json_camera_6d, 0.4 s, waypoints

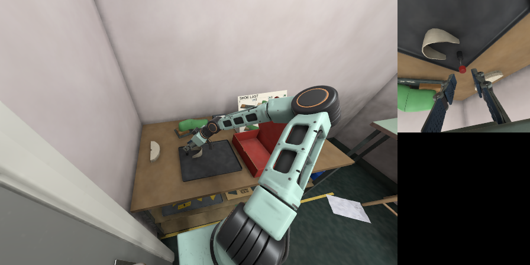R -66 80 826, -53 41 74, -44 61 -66, 40. Base. Head -13 43. Camera 1526, 0 -73 -68
{"arm": {"position": [-0.066, 0.080, 0.826], "rotation": [0.723, 0.676, 0.142, -0.441, 0.610, -0.659], "gripper": 0.040}, "base": [0.000, 0.000, 0.000], "head": [-0.220, 0.750]}

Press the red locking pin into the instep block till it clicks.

{"arm": {"position": [-0.071, 0.091, 0.839], "rotation": [0.725, 0.674, 0.140, -0.442, 0.612, -0.656], "gripper": 0.040}, "base": [0.000, 0.000, 0.000], "head": [-0.220, 0.750]}
